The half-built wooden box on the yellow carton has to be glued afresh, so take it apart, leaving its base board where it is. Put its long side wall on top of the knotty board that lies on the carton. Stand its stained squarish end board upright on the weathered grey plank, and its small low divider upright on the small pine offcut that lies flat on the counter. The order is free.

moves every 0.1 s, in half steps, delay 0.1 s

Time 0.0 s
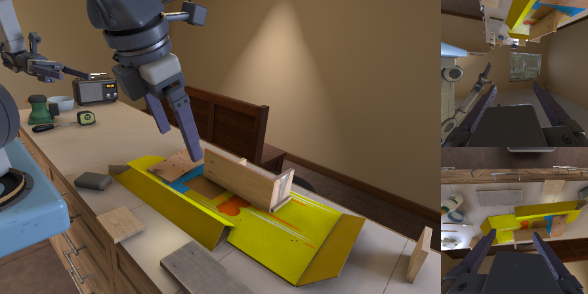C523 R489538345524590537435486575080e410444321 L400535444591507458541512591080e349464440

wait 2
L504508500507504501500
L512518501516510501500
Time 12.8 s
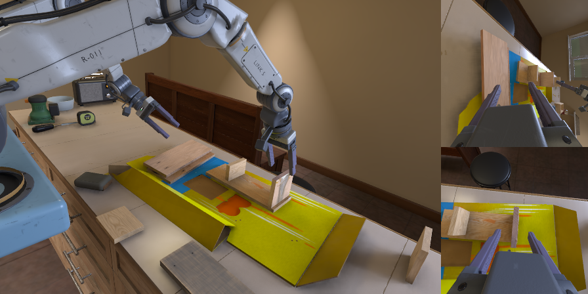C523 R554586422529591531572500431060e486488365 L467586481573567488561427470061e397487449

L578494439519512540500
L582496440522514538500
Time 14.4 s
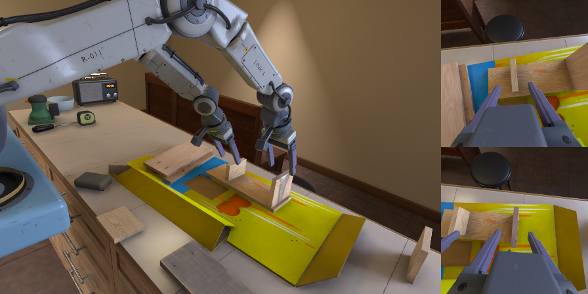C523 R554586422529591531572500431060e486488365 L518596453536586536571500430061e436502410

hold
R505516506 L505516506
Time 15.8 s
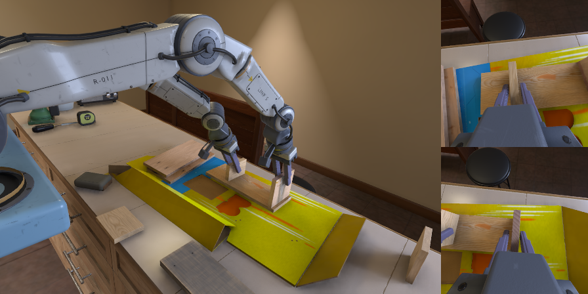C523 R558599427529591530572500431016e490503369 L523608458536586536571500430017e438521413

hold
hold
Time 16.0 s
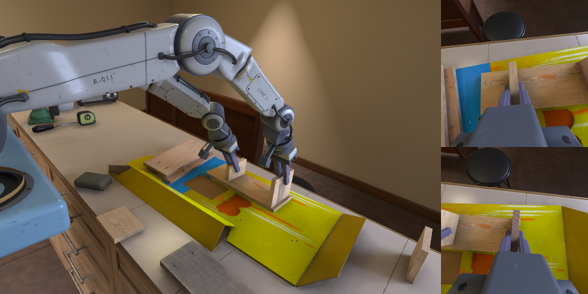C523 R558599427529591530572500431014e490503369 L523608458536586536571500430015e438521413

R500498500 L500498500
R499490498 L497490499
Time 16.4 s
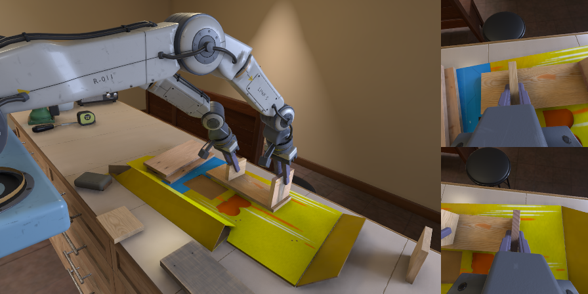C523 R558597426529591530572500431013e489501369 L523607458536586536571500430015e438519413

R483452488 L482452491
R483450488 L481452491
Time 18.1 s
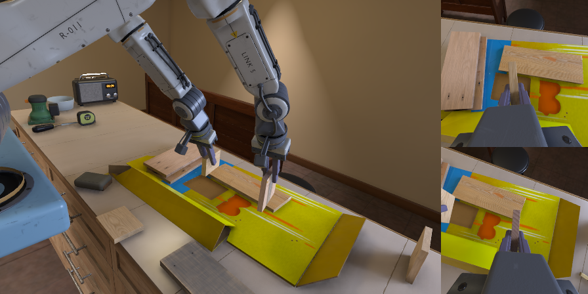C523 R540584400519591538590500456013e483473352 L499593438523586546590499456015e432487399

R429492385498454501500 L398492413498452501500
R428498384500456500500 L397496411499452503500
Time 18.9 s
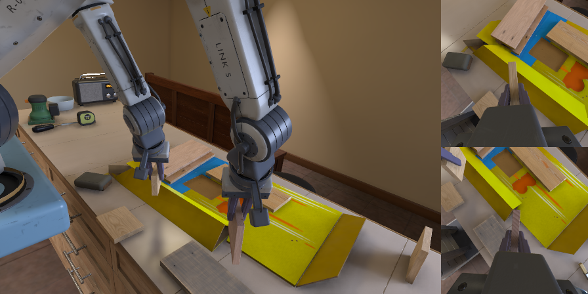C523 R515585359497591542600500508013e481464328 L463593407495586551599499511015e426476379

R466562445498484501500 L415550423499466503500
R481554469 L435558440498478501500
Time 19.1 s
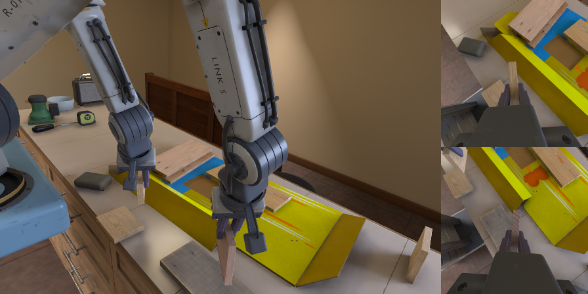C523 R510592351493591541598500518013e486468323 L452596397487586549596500527015e427478372

R491540485 L454560458498488501500
R497526495 L473552475498494501500
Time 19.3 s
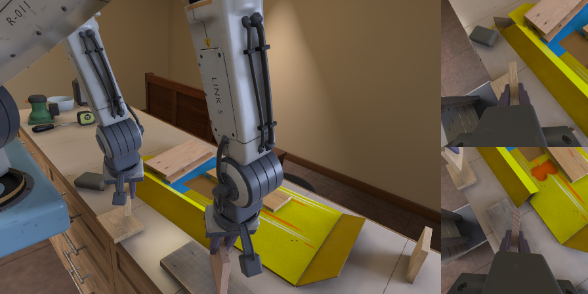C523 R508597348491591541598500520013e488470322 L447602392483586548594500533015e428481368

R499516498 L488540488
L496524495
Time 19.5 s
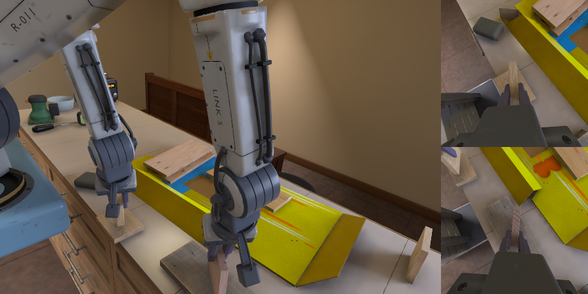C523 R508599348491591541598500520013e489471322 L444606390482586548594500535015e429483367

L499514498
hold
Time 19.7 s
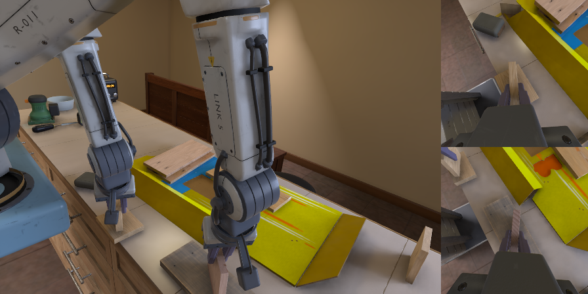C523 R508599348492591541598500520013e490472321 L444608390482586547594500535015e430485366

hold
hold
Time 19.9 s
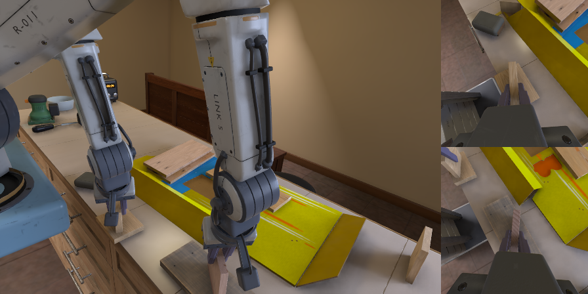C523 R508599348492591541598500520013e489472321 L444609390482586548594500535015e430486366

R500502500500500500540 L500502500499500498540
R500502500500500500540 L500502500499500498540
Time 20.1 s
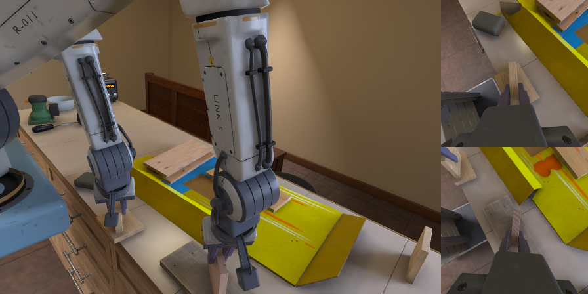C523 R508599348492591541598500520013e490472321 L444609390482586548594500535015e430486366

R500500500500500500522 L500500500500500500523
hold
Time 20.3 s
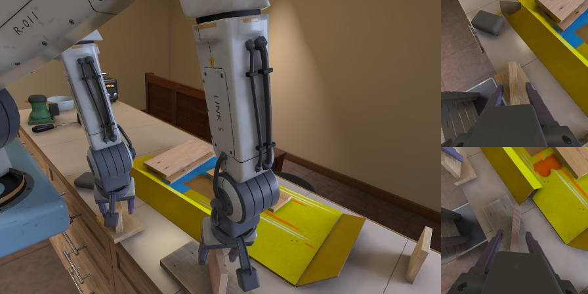C523 R508600348492591541598500520053e490472321 L444609390482586547594500535055e430486366

R500492500 L502492499
R501480497 L501480497
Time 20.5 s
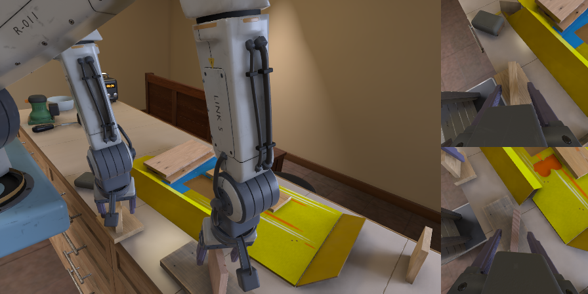C523 R508600348492591541598500520057e489472321 L444609390482586548594500535056e430486366

R501456493 L503458492
R501432488 L503432488
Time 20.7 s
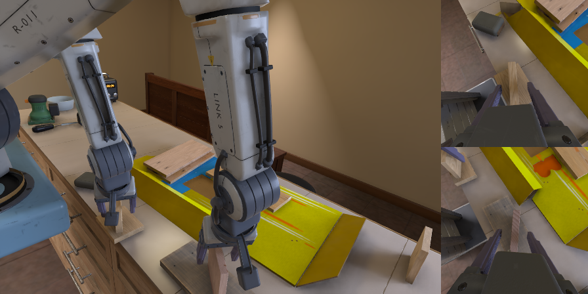C523 R508598347492591541598500520057e489471321 L444608390482586548594500535056e430485366

R501410488 L505410487
R503394488 L505394487
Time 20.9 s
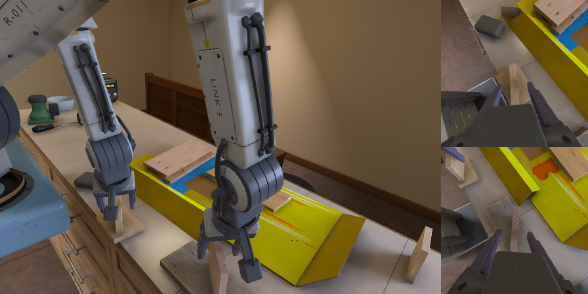C523 R508593347492591541598500520057e485467321 L445603388482586548594500535056e427481366

R502396490 L504398489
R501412493 L501414493
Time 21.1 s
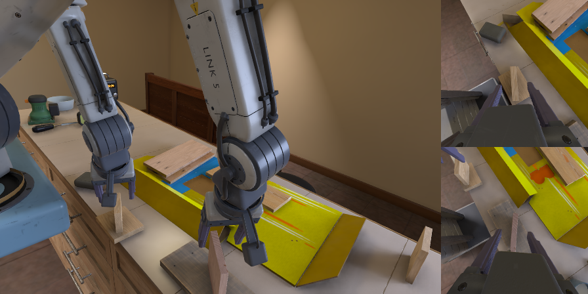C523 R508581345492591541598500520057e475459320 L445591387483586547594500535056e420471368

R501442497 L500442496
R500470500500500500500
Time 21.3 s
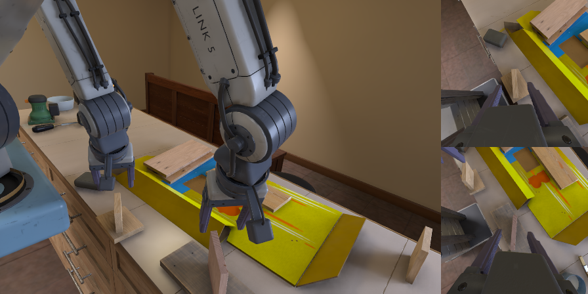C523 R508574345492591541598500520057e471455320 L445584386483586547594500535056e417467368

R500490500
L500498500
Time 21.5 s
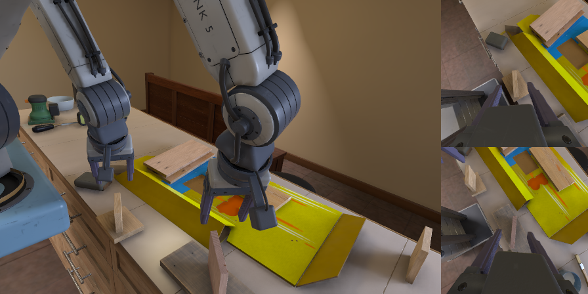C523 R508572345492591541598500520057e469455320 L445582386482586547594500535056e416467368

hold
hold
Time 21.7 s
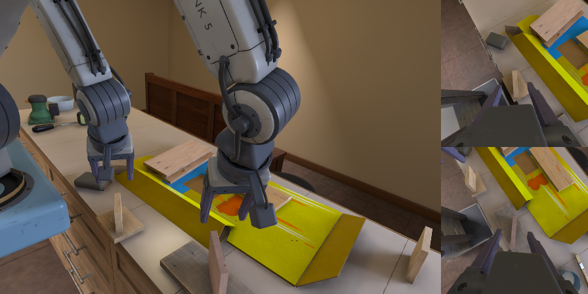C523 R508572345492591541598500520057e470455320 L445581386482586548594500535056e416467368

hold
hold
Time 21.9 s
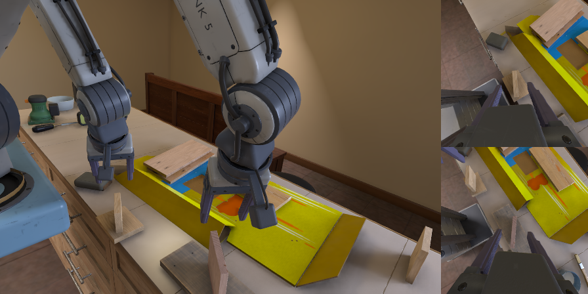C523 R508572345492591541598500520057e470455320 L445581386482586548594500535056e416467368

hold
hold
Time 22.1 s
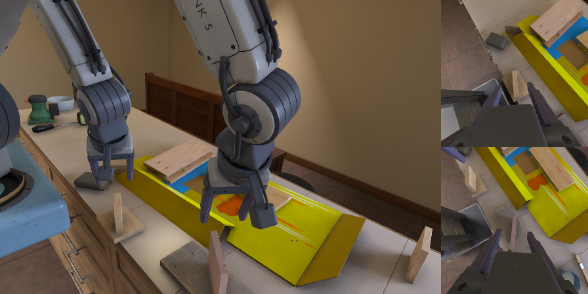C523 R509572345492591541598500520057e470455320 L445581386482586548594500535056e416467368

hold
hold
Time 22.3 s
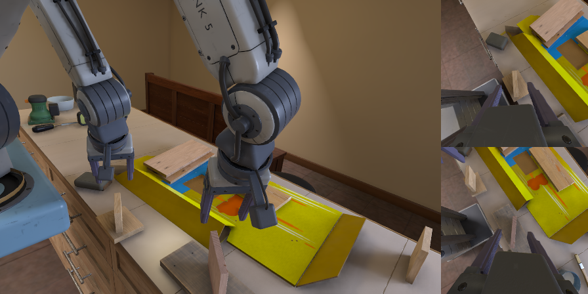C523 R509572345492591541598500520057e470455320 L445581386482586548594500535056e416467368

done
